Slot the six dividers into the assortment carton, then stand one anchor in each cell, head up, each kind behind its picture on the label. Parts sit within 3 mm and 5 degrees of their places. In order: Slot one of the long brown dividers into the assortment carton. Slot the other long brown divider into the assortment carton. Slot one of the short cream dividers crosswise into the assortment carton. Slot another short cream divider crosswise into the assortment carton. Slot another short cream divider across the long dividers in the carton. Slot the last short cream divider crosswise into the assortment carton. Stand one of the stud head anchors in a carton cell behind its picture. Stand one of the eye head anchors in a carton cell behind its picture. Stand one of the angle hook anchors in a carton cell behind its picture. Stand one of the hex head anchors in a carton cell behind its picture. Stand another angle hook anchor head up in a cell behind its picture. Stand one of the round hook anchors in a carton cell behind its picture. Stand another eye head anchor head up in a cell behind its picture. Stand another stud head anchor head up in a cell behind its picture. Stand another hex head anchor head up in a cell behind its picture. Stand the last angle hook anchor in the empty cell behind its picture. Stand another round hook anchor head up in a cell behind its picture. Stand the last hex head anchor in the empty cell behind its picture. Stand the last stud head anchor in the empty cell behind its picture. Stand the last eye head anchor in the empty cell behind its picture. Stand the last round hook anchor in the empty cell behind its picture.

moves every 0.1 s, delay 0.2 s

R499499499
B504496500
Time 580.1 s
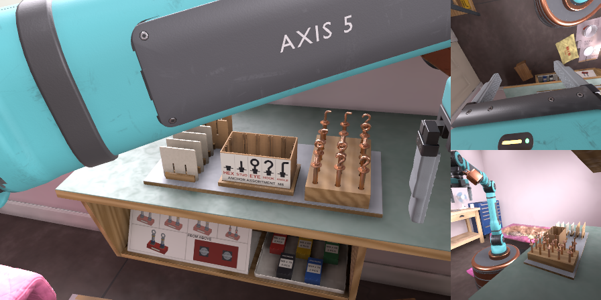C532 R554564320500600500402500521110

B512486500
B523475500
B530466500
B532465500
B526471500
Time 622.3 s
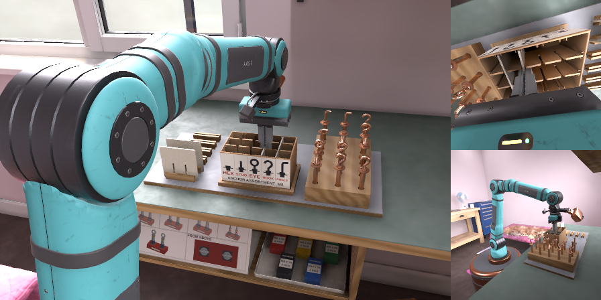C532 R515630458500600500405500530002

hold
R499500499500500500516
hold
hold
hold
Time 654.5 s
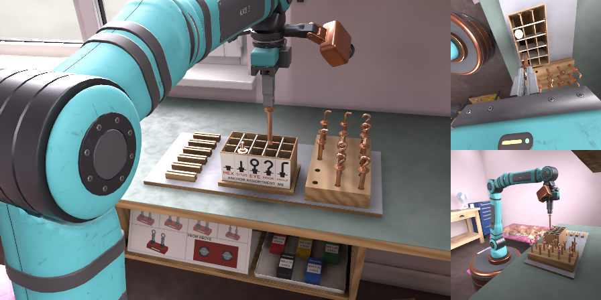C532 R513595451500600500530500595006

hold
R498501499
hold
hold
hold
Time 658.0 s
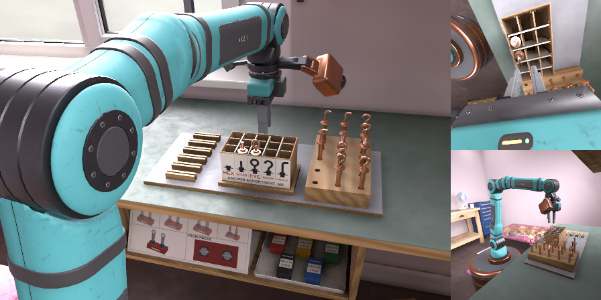C532 R519611454500600500531500595022

R565501516
R555505513
R540509510
R524511506
R512510502
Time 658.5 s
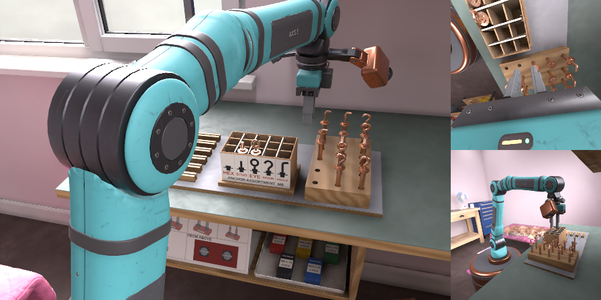C532 R544611460499600500531501595022

hold
hold
hold
hold
hold
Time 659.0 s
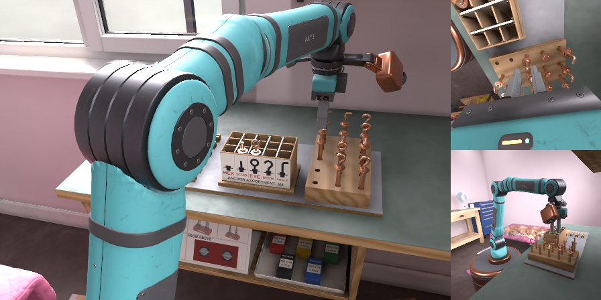C532 R549614461499600500531500595022

R499504500500499499500
R499510500
R499518501
R499522500
R499521500
R499515499
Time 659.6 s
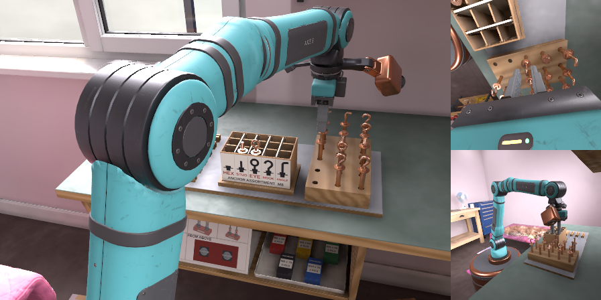C532 R549619461500600500530500595022

R499509499
hold
hold
R499499499500500500478
hold
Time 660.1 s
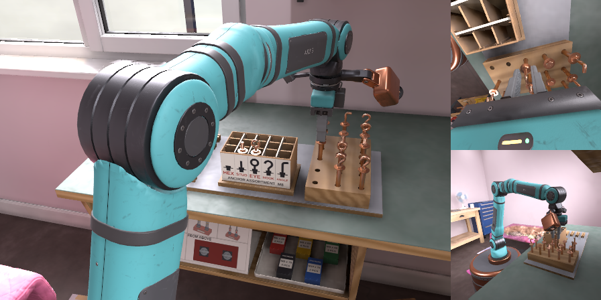C532 R549624461500600500530500595022

hold
hold
R499497500
R499490500
R499480499
R497462498
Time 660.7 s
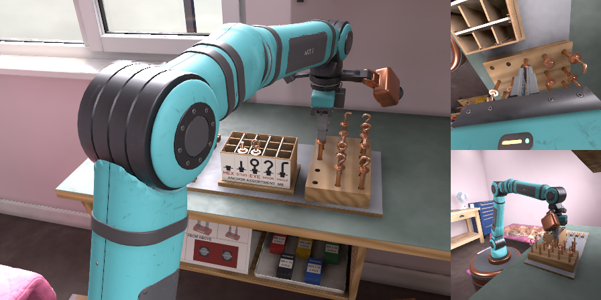C532 R549623461500600500530500595005

R494445496
R485434490
R474433483
R459445473
R449459466
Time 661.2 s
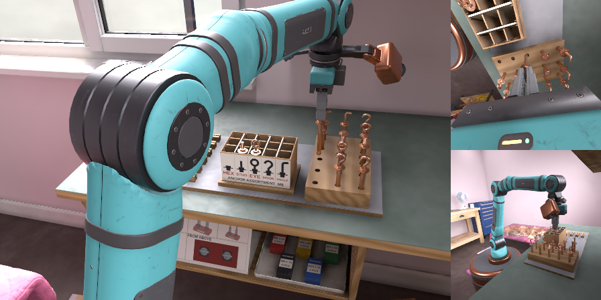C532 R545605459500600500530500595005

R447477465
R451490468
R465501477
R478507485
R489507492
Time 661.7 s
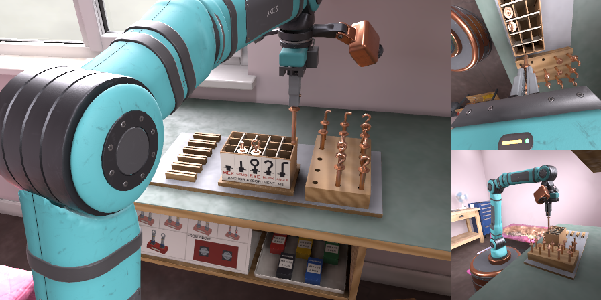C532 R527595448500600500530500595005

hold
hold
hold
hold
hold
hold
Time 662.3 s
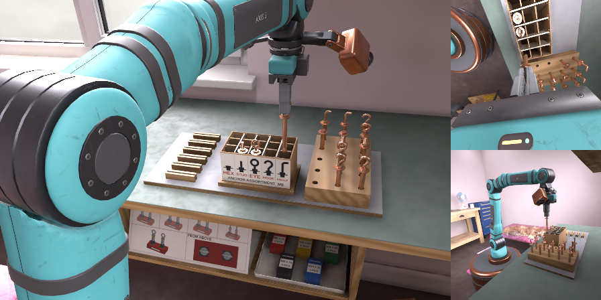C532 R525597447500600500530500595005

hold
R498507499
R498518499
R498536499
R498551499
R499556499501501500500
R499552499
R499540499
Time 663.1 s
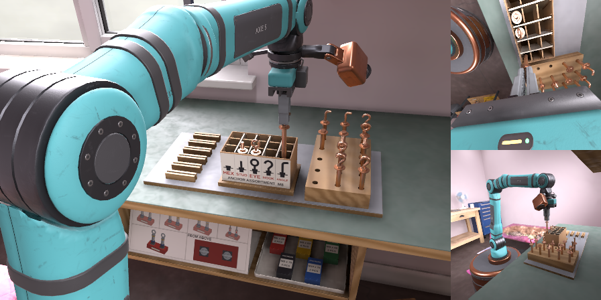C532 R524609447500600500530500595005

R499528499500500500500
hold
hold
hold
R499500499
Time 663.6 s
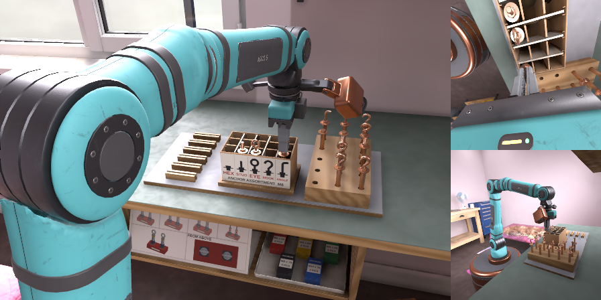C532 R524622447500600500530500595005

hold
hold
R499499499500500500517
hold
hold
hold
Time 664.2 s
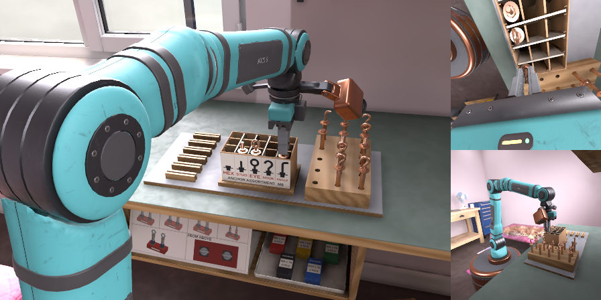C532 R524623447500600500530500595022

R500497499
R500492499
R500484500
R501472501
R505463505
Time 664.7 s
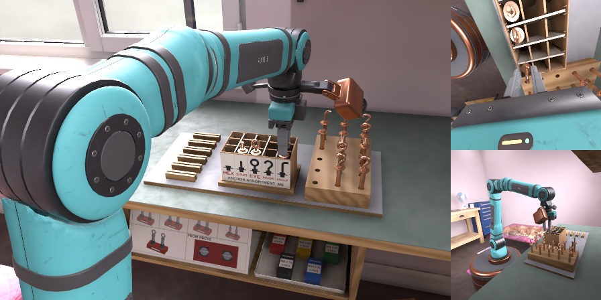C532 R524621447500600500530500595022

R515465516
R528474528
R539486540
R546494546
R548497549
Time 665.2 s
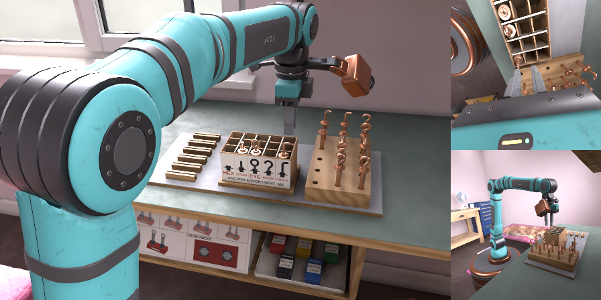C532 R531610453500600500530500595022

R547499547
R541503541
R533508532
R521512521
R511512512
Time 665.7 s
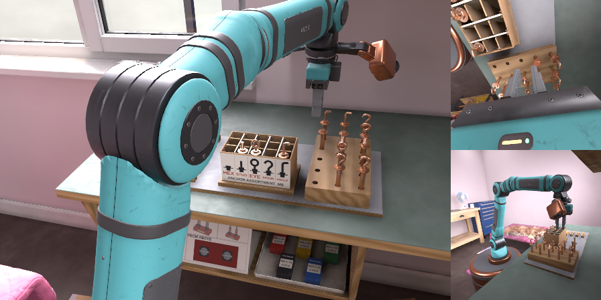C532 R549611470499600499530501595022

hold
R501504501
hold
hold
hold
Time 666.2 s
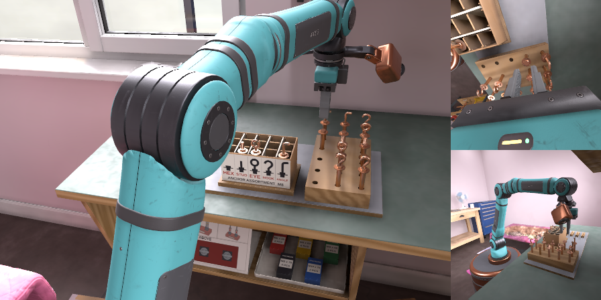C532 R552615473500600500530500595022

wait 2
R499505500
R499513500
R499522500
R499528500
R498525500
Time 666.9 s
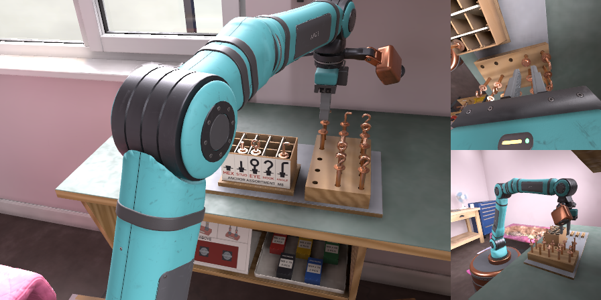C532 R552617473500600500530500595022

R499519500
R499511499
hold
R499501499
hold
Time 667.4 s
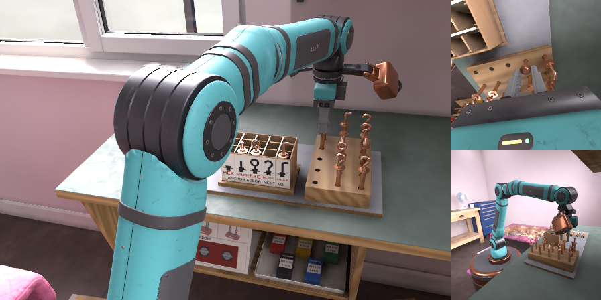C532 R552625473500600500530500595022

R499499499500499500478
hold
R499498499
hold
R499497499
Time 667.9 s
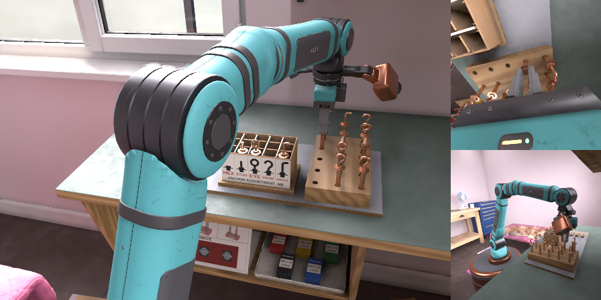C532 R552626473500600500530500596012

R499491499
R499482500
R498466499
R497450499
R492437497
R485431495
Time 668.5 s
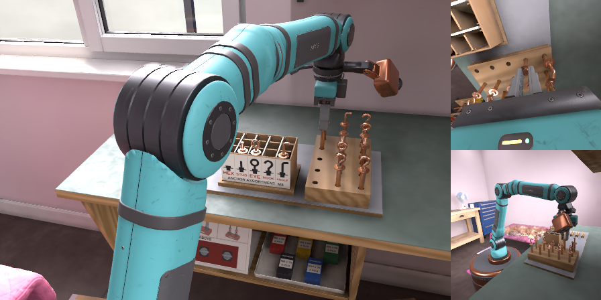C532 R552620473500600500529500596012

R472433491
R459440486
R446456482
R437471479
R431485477
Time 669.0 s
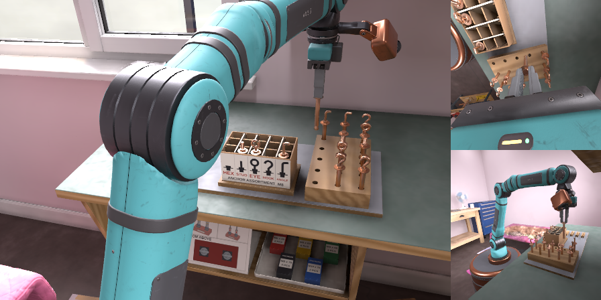C532 R544597471500600500530500596012

R427493476500500500500
R426497476
R426498476
R428500476
R432503477
